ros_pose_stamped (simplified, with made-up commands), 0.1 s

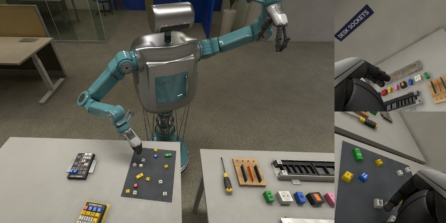R 390 -294 58, 0 -1 -100, 91 40 -1, 10, tips 15 29 124, 15 64 125, 6 43 74. L 397 320 530, 0 0 -100, -100 0 0, 96, tips 15 12 123, 21 -106 124, 4 -106 125. Base. Camera 939 -332 819, -69 26 -68, 35 94 0
right_pose: {position: {x: 0.3904, y: -0.2940, z: 0.0582}, orientation: {x: 0.546, y: 0.838, z: -0.005, w: 0.002}}
right_gripper: {position: 0.0101}
right_thumb: {thumb_x: 0.0147, thumb_y: 0.0288, thumb_z: 0.1242}
right_index: {index_x: 0.0150, index_y: 0.0644, index_z: 0.1254}
right_middle: {middle_x: 0.0065, middle_y: 0.0434, middle_z: 0.0741}
left_pose: {position: {x: 0.3967, y: 0.3197, z: 0.5299}, orientation: {x: 0.708, y: -0.706, z: -0.001, w: 0.001}}
left_gripper: {position: 0.0960}
left_thumb: {thumb_x: 0.0151, thumb_y: 0.0120, thumb_z: 0.1231}
left_index: {index_x: 0.0212, index_y: -0.1057, index_z: 0.1242}
left_middle: {middle_x: 0.0041, middle_y: -0.1062, middle_z: 0.1253}
base: {forward: 0.0000, left: 0.0000, turn_left: 0.000}

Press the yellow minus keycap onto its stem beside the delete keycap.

right_pose: {position: {x: 0.3934, y: -0.2420, z: 0.0500}, orientation: {x: 0.487, y: 0.874, z: -0.001, w: -0.001}}
right_gripper: {position: 0.0099}
right_thumb: {thumb_x: 0.0148, thumb_y: 0.0286, thumb_z: 0.1242}
right_index: {index_x: 0.0153, index_y: 0.0641, index_z: 0.1253}
right_middle: {middle_x: 0.0065, middle_y: 0.0435, middle_z: 0.0744}
left_pose: {position: {x: 0.3966, y: 0.3197, z: 0.5299}, orientation: {x: 0.708, y: -0.707, z: 0.000, w: 0.002}}
base: {forward: 0.0000, left: 0.0001, turn_left: 0.000}
